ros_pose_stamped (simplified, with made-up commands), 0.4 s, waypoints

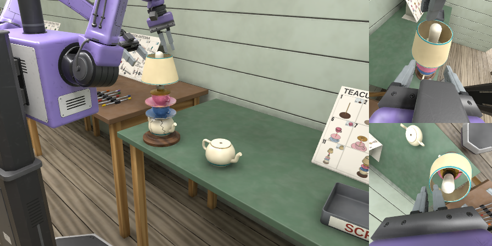R 473 -171 385, 19 -22 -96, -63 72 -29, 17. L 449 -38 325, -1 -82 -57, -100 1 0, 75. Base. Camera -458 -942 594, 74 55 -40, 60 -80 0
right_pose: {position: {x: 0.4728, y: -0.1710, z: 0.3851}, orientation: {x: -0.348, y: 0.926, z: -0.136, w: 0.050}}
right_gripper: {position: 0.0166}
left_pose: {position: {x: 0.4487, y: -0.0380, z: 0.3247}, orientation: {x: 0.622, y: -0.632, z: 0.326, w: 0.329}}
left_gripper: {position: 0.0750}
base: {forward: 0.0000, left: 0.0000, turn_left: 0.000}

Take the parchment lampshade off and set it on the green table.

right_pose: {position: {x: 0.4821, y: -0.1818, z: 0.3428}, orientation: {x: -0.348, y: 0.926, z: -0.136, w: 0.050}}
left_pose: {position: {x: 0.4491, y: -0.0384, z: 0.3245}, orientation: {x: 0.622, y: -0.632, z: 0.325, w: 0.329}}
